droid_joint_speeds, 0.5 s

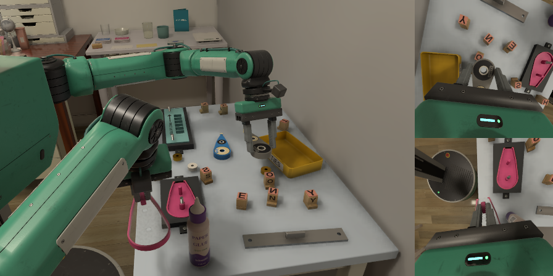R joints 86 33 -71 110 -73 93 -41, 482 -52 142, -18 28 -94, 86 51 -1, 10. L joints 87 44 -75 86 93 -83 -17, 694 225 114, 17 -30 -94, -86 -51 1, 53. Torso joints 466. Base. Camera 734 -500 560, -21 84 -51, 97 24 -2

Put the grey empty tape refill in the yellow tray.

[0.00, 0.00, 0.00, 0.00, 0.00, 0.00, 0.00, 0.93, -0.04, -0.11, 0.04, -0.63, -0.04, 0.02, -0.41, 0.56, 0.000, 0.000, 0.000, 0.000]
